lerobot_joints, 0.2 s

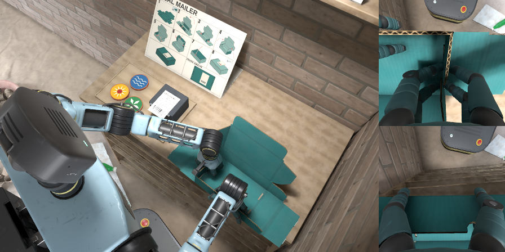R joints 2 4 -18 95 4 -95 -83, 402 -151 814, 2 1 -100, -20 98 0, 112, tips 19 -66 131, 19 66 131, -19 66 132, -19 -66 131. L joints 36 4 -61 69 33 -86 -26, 438 0 826, 0 0 -100, -20 98 0, 0, tips 18 11 129, 19 -3 127, -19 -7 129, -19 7 129. Torso joints 814. Base. Camera 117 -311 1989, 28 38 -88, 79 -61 -1
{"right_j1.pos": 2.3, "right_j2.pos": 3.8, "right_j3.pos": -17.7, "right_j4.pos": 94.8, "right_j5.pos": 4.3, "right_j6.pos": -94.8, "right_j7.pos": -83.3, "right_grip.pos": 100, "right_thumb_x.pos": 19.0, "right_thumb_y.pos": -65.8, "right_thumb_z.pos": 131.4, "right_index_x.pos": 18.6, "right_index_y.pos": 66.2, "right_index_z.pos": 130.8, "right_middle_x.pos": -18.6, "right_middle_y.pos": 65.6, "right_middle_z.pos": 131.5, "right_ring_x.pos": -18.6, "right_ring_y.pos": -66.2, "right_ring_z.pos": 131.1, "left_j1.pos": 36.5, "left_j2.pos": 4.0, "left_j3.pos": -61.5, "left_j4.pos": 69.1, "left_j5.pos": 33.3, "left_j6.pos": -86.1, "left_j7.pos": -25.9, "left_grip.pos": 0, "left_thumb_x.pos": 18.2, "left_thumb_y.pos": 11.1, "left_thumb_z.pos": 129.3, "left_index_x.pos": 18.6, "left_index_y.pos": -2.8, "left_index_z.pos": 127.2, "left_middle_x.pos": -18.6, "left_middle_y.pos": -6.6, "left_middle_z.pos": 128.8, "left_ring_x.pos": -18.6, "left_ring_y.pos": 7.1, "left_ring_z.pos": 128.9, "t1.pos": 814.4, "forward.pos": 0.0, "left.pos": 0.0, "turn_left.pos": 0.0}

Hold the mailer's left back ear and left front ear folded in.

{"right_j1.pos": 3.0, "right_j2.pos": 3.6, "right_j3.pos": -18.1, "right_j4.pos": 92.9, "right_j5.pos": 4.1, "right_j6.pos": -94.7, "right_j7.pos": -83.4, "right_grip.pos": 100, "right_thumb_x.pos": 19.1, "right_thumb_y.pos": -65.7, "right_thumb_z.pos": 131.5, "right_index_x.pos": 18.6, "right_index_y.pos": 66.2, "right_index_z.pos": 130.4, "right_middle_x.pos": -18.6, "right_middle_y.pos": 57.1, "right_middle_z.pos": 134.6, "right_ring_x.pos": -18.6, "right_ring_y.pos": -55.3, "right_ring_z.pos": 134.7, "left_j1.pos": 36.7, "left_j2.pos": 1.5, "left_j3.pos": -61.9, "left_j4.pos": 63.2, "left_j5.pos": 32.9, "left_j6.pos": -82.5, "left_j7.pos": -27.0, "left_grip.pos": 0, "left_thumb_x.pos": 18.5, "left_thumb_y.pos": 2.1, "left_thumb_z.pos": 125.9, "left_index_x.pos": 18.6, "left_index_y.pos": 4.9, "left_index_z.pos": 123.4, "left_middle_x.pos": -18.6, "left_middle_y.pos": 6.9, "left_middle_z.pos": 122.5, "left_ring_x.pos": -18.6, "left_ring_y.pos": -6.5, "left_ring_z.pos": 122.6, "t1.pos": 813.2, "forward.pos": 0.1, "left.pos": -0.1, "turn_left.pos": 0.0}
